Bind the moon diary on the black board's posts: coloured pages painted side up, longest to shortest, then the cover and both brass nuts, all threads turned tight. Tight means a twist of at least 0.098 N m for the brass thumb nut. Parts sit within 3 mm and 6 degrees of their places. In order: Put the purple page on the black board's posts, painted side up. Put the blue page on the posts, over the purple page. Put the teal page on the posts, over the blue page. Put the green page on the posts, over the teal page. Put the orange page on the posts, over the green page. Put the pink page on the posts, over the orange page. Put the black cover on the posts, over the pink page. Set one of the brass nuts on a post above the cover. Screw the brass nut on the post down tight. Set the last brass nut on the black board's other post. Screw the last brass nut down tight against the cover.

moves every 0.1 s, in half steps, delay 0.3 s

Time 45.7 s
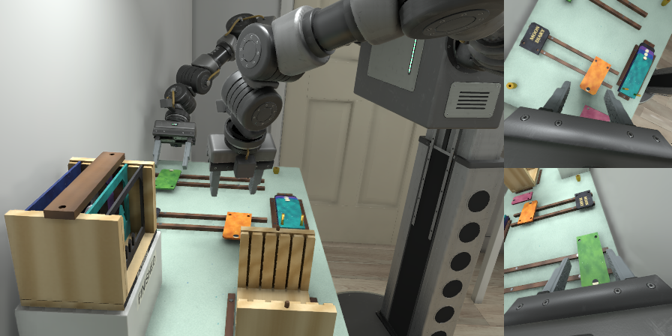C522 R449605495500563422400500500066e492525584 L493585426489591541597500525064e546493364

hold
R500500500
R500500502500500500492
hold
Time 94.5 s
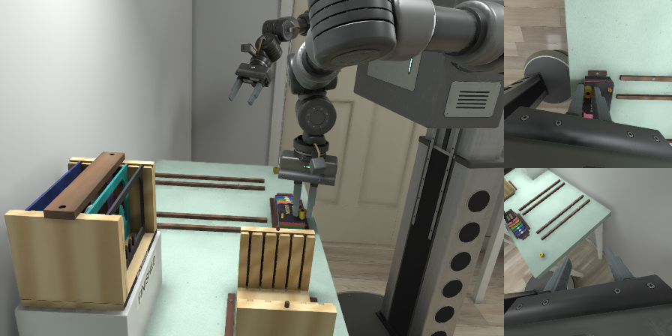C522 R492573566461571441416499554063e560513652 L530603438500600500408500540016e528505384

L500500500500614500500
L500500500500614500500
L500500500500612500500e499492502
L500500500500612500500
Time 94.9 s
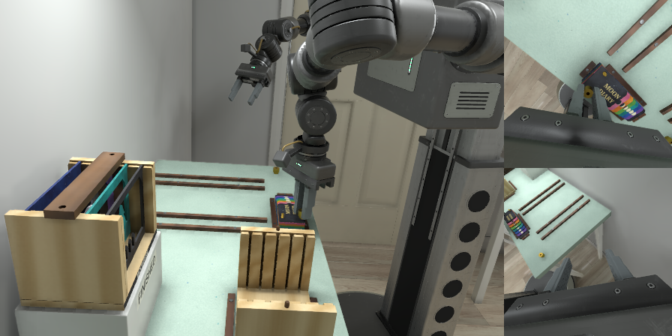C522 R492573566461571441416500554063e561513652 L530603438500600500468500595016e528504384

L500500500500612500500
L500500500500614500500
L500500500500614500500
L500500500500614500500e499494502
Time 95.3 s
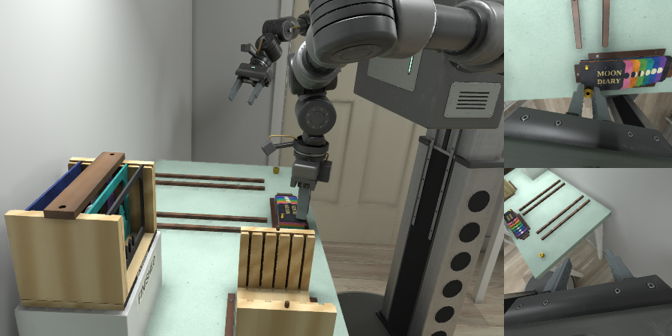C522 R492573566461571441416499554063e561513652 L530603438500600500548500588016e528504385

L500500500500614500500
L500500500500614500500
L500500500500612500500
L500500500500614500500e498494507
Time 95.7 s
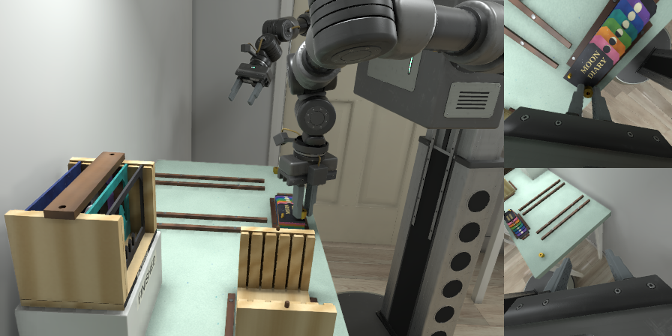C522 R492573566461571441416499554063e560513652 L530603438500600500597500523016e528503385

L500500500500614500500
L500500500500612500500
L500500500500612500500
L500500500500606500500e498494507
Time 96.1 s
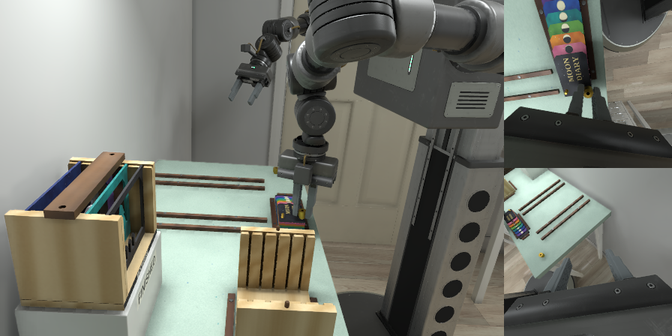C522 R492573566461571441416499554063e560513652 L530603438500600500582500443016e527503385

L500500500500568500500
L500500500500526500500
hold
hold
